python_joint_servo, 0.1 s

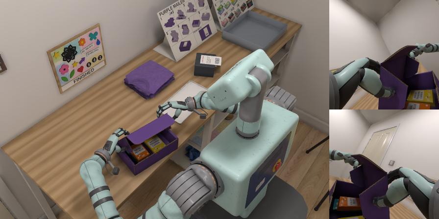R joints 16 37 -25 120 82 -31 -4, 426 -50 952, 20 75 -63, 60 42 68, 43, tips 13 11 105, 18 67 105, 4 66 105. L joints 19 37 -8 101 132 -68 -29, 451 142 952, -1 -78 -63, -46 56 -69, 43, tips 12 -12 104, 18 -68 105, 4 -67 105. Torso joints 256. Base. Camera -201 601 1974, 47 -49 -73, -72 -69 0
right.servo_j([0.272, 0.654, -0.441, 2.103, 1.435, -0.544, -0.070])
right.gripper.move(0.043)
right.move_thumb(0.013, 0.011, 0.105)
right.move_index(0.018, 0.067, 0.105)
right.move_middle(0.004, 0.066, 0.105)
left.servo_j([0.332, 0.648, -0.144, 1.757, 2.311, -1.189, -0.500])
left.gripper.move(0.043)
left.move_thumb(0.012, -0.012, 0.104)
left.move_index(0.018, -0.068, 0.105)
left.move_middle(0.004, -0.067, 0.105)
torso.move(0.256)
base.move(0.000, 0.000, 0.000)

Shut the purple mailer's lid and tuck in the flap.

right.servo_j([0.214, 0.639, -0.468, 2.094, 1.535, -0.449, -0.409])
right.gripper.move(0.026)
right.move_thumb(0.013, 0.017, 0.104)
right.move_index(0.018, 0.062, 0.105)
right.move_middle(0.004, 0.064, 0.105)
left.servo_j([0.266, 0.573, -0.096, 1.757, 2.331, -1.236, -0.684])
left.gripper.move(0.026)
left.move_thumb(0.013, -0.018, 0.104)
left.move_index(0.018, -0.063, 0.105)
left.move_middle(0.004, -0.065, 0.105)
